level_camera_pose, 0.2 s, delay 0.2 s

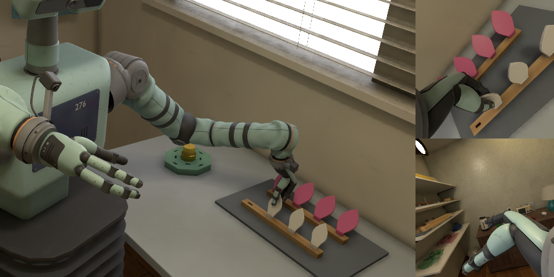R -70 403 669, 90 38 20, 28 -17 -94, 81, tips 13 -10 103, 18 89 104, 3 90 105. L 273 867 1345, -33 90 -27, -70 -43 -57, 3, tips 13 -31 105, 18 -46 105, 3 -46 105. Base. Camera 937, 4 46 89, 100 -9 0
R482601417590538520528483406081t500500500i500500500m500500500 L568717586467590473430457443003t500500500i500500500m500500500 B500500500

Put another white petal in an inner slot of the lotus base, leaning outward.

L569711586467590473430457443000t500497500i500501499m500501499
